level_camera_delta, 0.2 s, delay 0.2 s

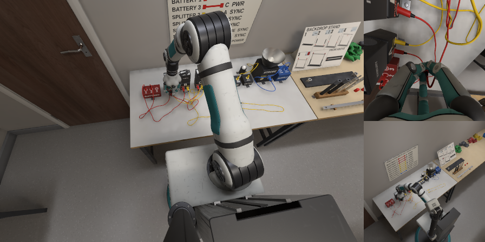R -59 770 586, -4 99 -13, -43 -13 -89, 7, tips 0 -4 145, 8 1 147, 10 11 144, -12 10 143, -9 0 147. Base. Camera 1659, 0 90 44, 100 0 0

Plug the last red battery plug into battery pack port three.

R487459508506494502521t500528476i457510458m477471469r524473470l540510459 B500500500
